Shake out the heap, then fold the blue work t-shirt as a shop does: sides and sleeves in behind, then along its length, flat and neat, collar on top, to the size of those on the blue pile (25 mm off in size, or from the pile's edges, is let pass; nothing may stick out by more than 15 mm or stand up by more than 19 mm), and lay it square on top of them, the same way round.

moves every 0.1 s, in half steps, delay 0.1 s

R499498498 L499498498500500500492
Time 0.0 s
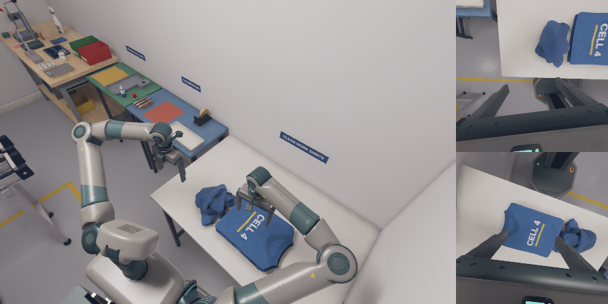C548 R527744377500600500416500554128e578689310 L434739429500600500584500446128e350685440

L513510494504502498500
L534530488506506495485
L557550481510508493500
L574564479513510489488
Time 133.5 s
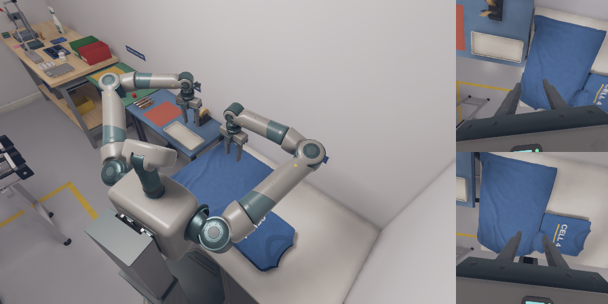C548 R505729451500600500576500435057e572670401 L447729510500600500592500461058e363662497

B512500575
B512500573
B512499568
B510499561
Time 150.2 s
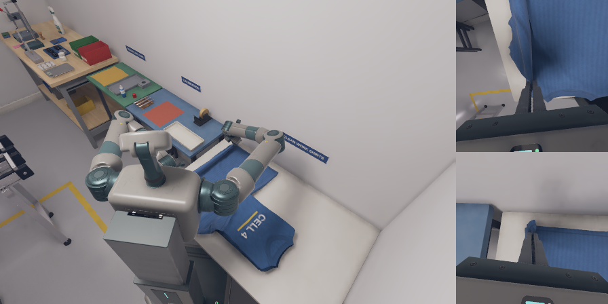C548 R513807545516591539569518430004e557716460 L417804451487599510569516430005e363713495

R515510481511500508500 L512510488491496522500
R512512483512500510500 L512514488491496522500
R510514484512500510500 L514516487493496521500
R510516484510500511500 L514518484492496520500
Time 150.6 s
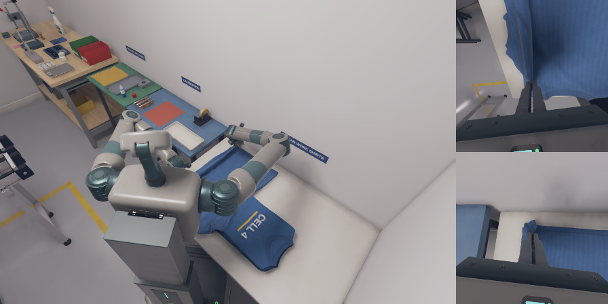C548 R516809543511589545567526431004e563718455 L419806450475597504568521430005e373714496

R510520484510500511500 L516526483493494521500
R509522487510500511500 L516532483493494521500
R506524486509500509500 L514538484494496519500
R505520488508500507500 L514538484494496516500
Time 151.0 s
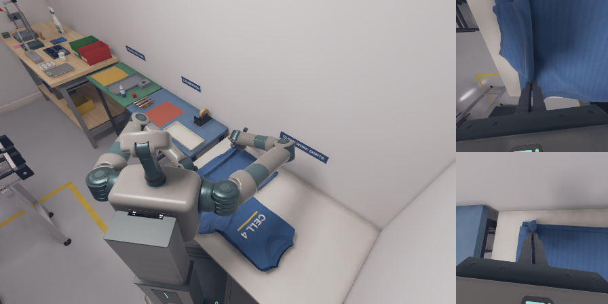C548 R518812541506587550565534433004e569722450 L422810447463593499568526431005e384718495

R502512490 L508528489
R500504496 L504514494
hold
hold
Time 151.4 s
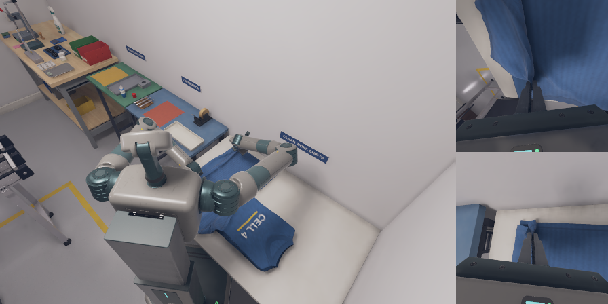C548 R519815539503585553564539434004e571724447 L425815445456590496567529432005e390724494

hold
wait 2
R497498499
hold
hold
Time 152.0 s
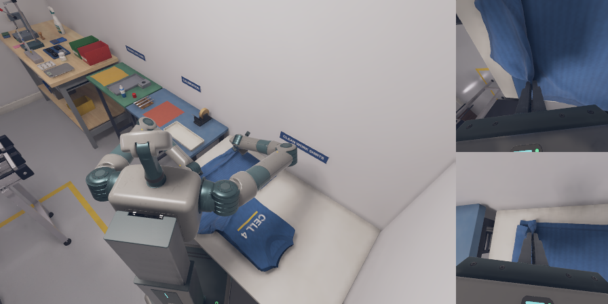C548 R519816539503585553564539434004e571725447 L425815445456590496567529432005e390724494

R497498499 L497498499500500500519
hold
hold
hold
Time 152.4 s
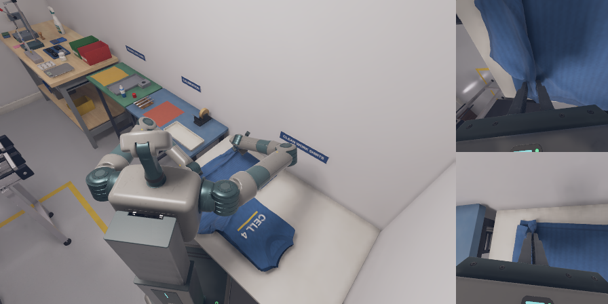C548 R519816539503585553564539434004e571725447 L424815446456590496567529432024e390723494

L504490498
L513476496
L521458497
L524446499500500500503e523462502
L522444505499500498505e510454506
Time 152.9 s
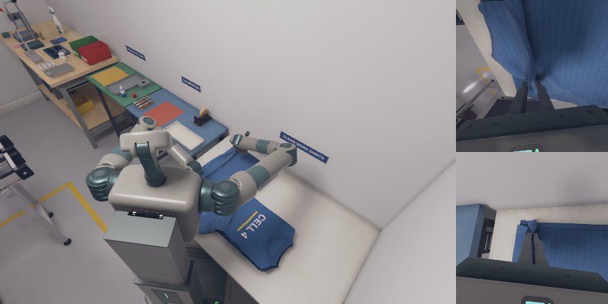C548 R519816539503585553564539434004e571725447 L426812445456590496567529432024e391721494

L517450512497500490500
L510456520495502485503
L501462529492502479500
L490466538491502478503
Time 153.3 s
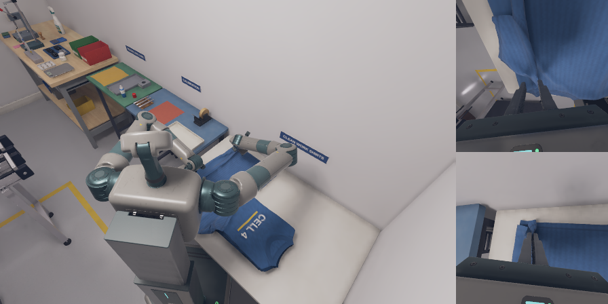C548 R519816539503585553564539434004e571725447 L430803447460592495568525431032e390714495

L483468546492502475500
L472472556493502477503
L465476564493502477500
L459482567492500479500
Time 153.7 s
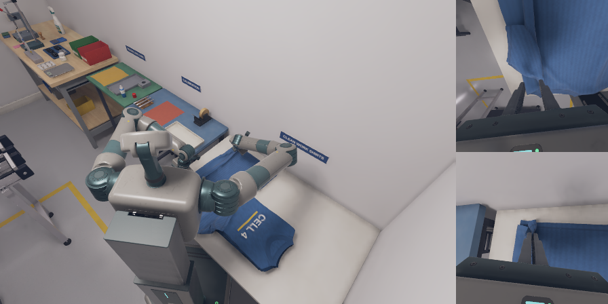C548 R519816539503585553564539434004e571725447 L428798455473596491569512429038e373709496

L457488563493500481500
L464494549495500485500
hold
L492498511498500496503
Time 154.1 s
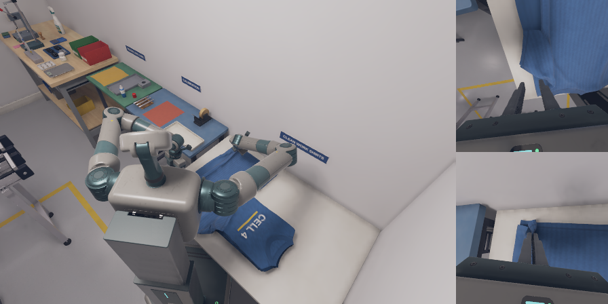C548 R519816539503585553564539434004e571725447 L421795466485598486570501429038e352707493

L498498501500500500500
hold
hold
hold
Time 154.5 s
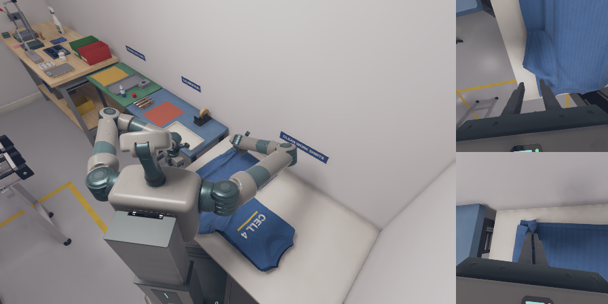C548 R519816539503585553564539434004e571725447 L420795468486598486570500429041e349707492

hold
L508512512500506496500
L517526525498512492497
L523542538497516490500
L525550541498518487500
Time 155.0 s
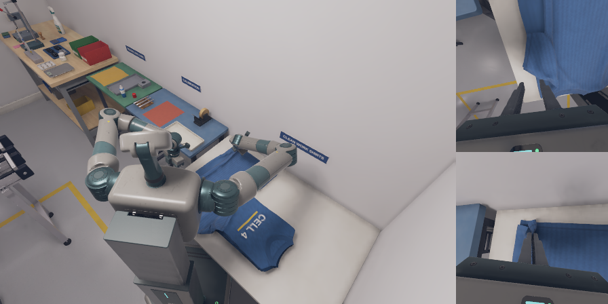C548 R519816539503585553564539434004e571725447 L421797469487598486568498427041e349708492

L523556538499520485500
L519560529499520485500e493538495
L512562521499518485500e496540493
L507562510498516487500e494542492
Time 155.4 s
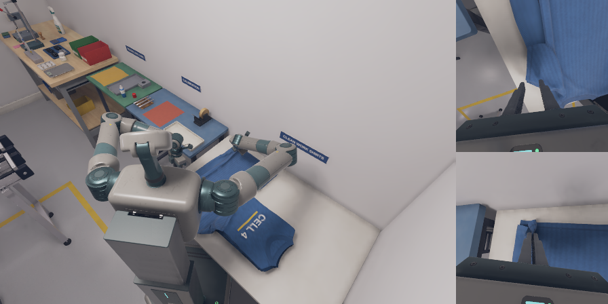C548 R519816539503585553564539434004e571725447 L425807476493599485559492419038e349715492

L504560505e496540493
L502554499500506496491
L503536496
L503518492502500499493
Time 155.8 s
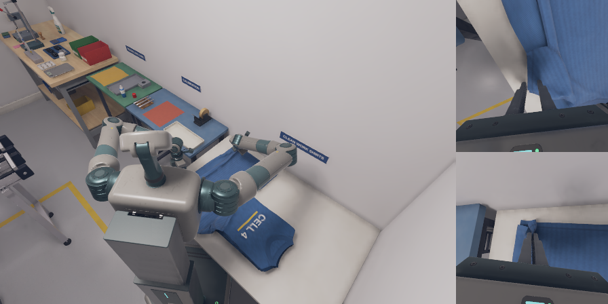C548 R519816539503585553564539434004e571725447 L426817478497599484552488416029e349721491

L503504492
L504500489500500500493
L504500489
L504500489500500500497
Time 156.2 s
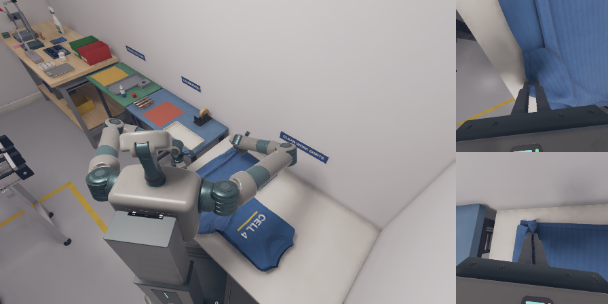C548 R519816539503585553564539434004e571725447 L427820477498599485552488415015e349723491

L503500492
L501500493
hold
L500500496
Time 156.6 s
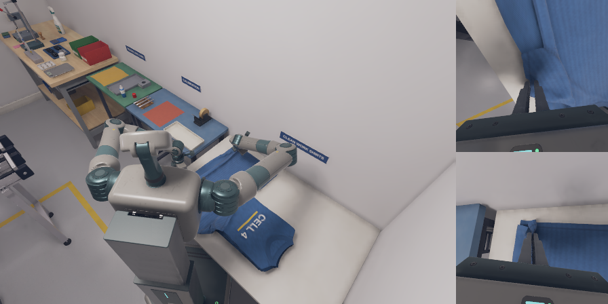C548 R519816539503585553564539434004e571725447 L428820476498599485552488415012e350723491

hold
L499500498500500500494
L499500498500500500494
hold
hold
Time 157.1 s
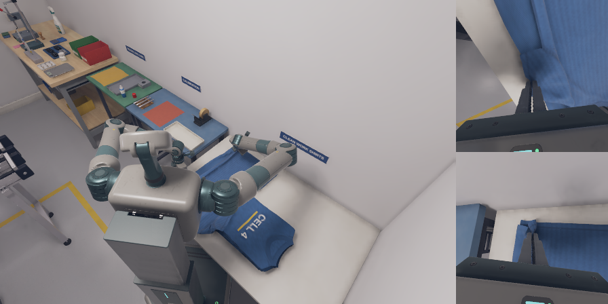C548 R519816539503585553564539434004e571725447 L428820475498599485552488415005e350723491

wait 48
L501490497500498500500
L504480494
L506466490499496503500
L511458486500494504500
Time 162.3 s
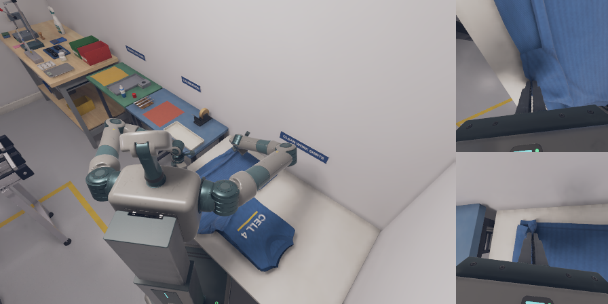C548 R519816539503585553564539434004e571725447 L428818475498599484553488416004e350723491

L516448483500494504500
L519444480500494504500
L522444476498492505500
L523446475499492507500
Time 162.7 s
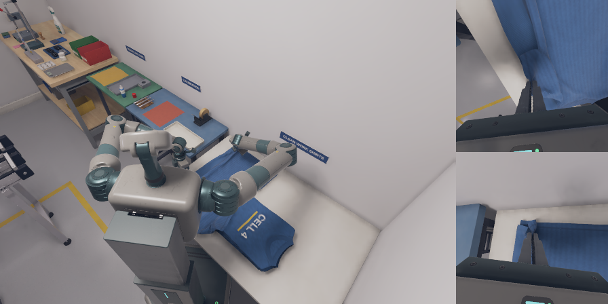C548 R519816539503585553564539434004e571725447 L431809472496599484556489418004e353718492

L524448472502490508500
L526448472504488509500
L527448469505488511500e557462512
L530448465506486513500
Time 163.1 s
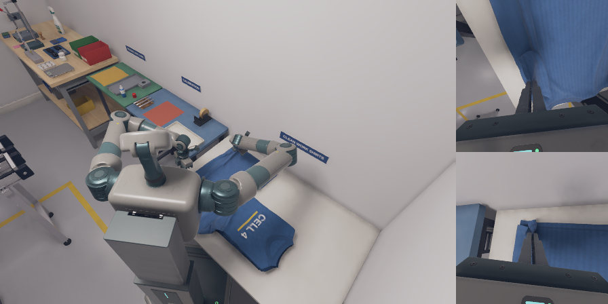C548 R519816539503585553564539434004e571725447 L436800468492599485562493422004e360713494

L533452462506486513500
L534460461508486512500
L535472463508488512500
L534482461509488513500
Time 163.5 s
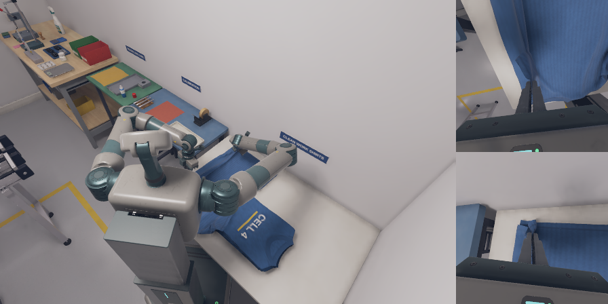C548 R519816539503585553564539434004e571725447 L442793462486598488568501427004e372707496

L533494462509488513500
L533504462511488513500
L533512462513488514500
L533518459513488514500
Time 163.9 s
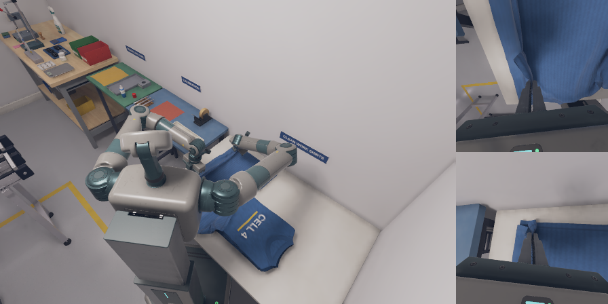C548 R519816539503585553564539434004e571725447 L448792456478597493573511432004e387705496

L533520462513488514500
L531524463513488514500
L528528466511488513500
L526532467511490513500
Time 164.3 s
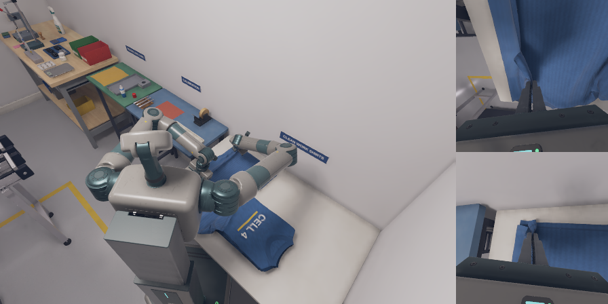C548 R519816539503585553564539434004e571725447 L454796449470595498576523439004e403707493

L524536471511490513500
L522542472511492513500
L521544474510494511500
L517546476509494509500
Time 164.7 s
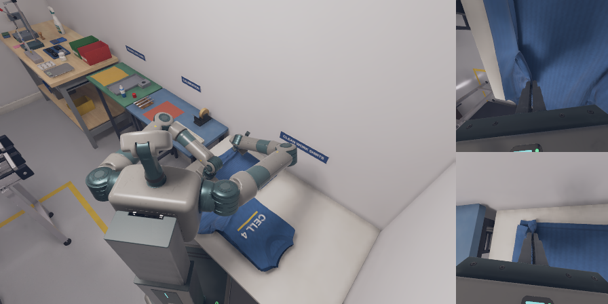C548 R519816539503585553564539434004e571725447 L458803445462593502577533445004e416712489

L513540480508494507500
L509532487505496506500
L505518491
L500508496
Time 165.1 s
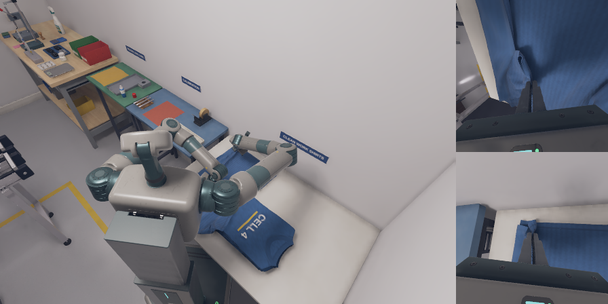C548 R519816539503585553564539434004e571725447 L461810442457590504577539449004e425718485

hold
hold
hold
hold
R499498498503500501500 L501506493503500501500
